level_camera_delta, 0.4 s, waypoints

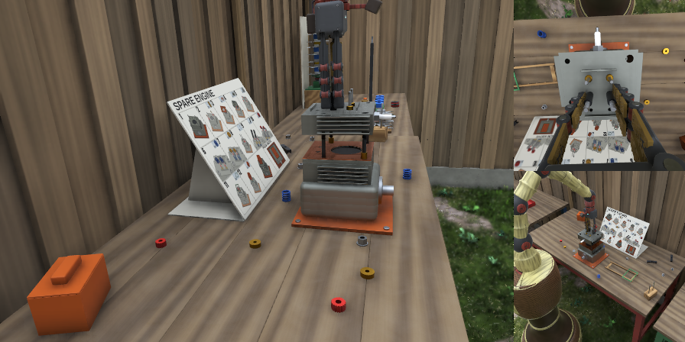R 152 128 810, 3 100 0, -31 0 -95, 49. Base. Camera 381, -2 33 94, 100 7 0

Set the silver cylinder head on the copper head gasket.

R500501501500500499486 B500500500
